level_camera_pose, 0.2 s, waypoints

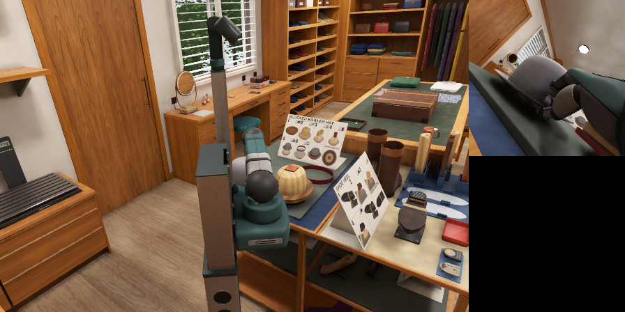R 32 887 1492, -5 60 80, 4 -80 60, 0, tips 14 31 124, 20 36 99, 5 39 101. Base. Camera 1698, -3 42 91, 100 6 0
R508722623495560580504420560000t500500500i500500500m500500500 B500500500

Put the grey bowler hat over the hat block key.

R508720623496560580503421561000t504529490i500492497m501491495 B500500499
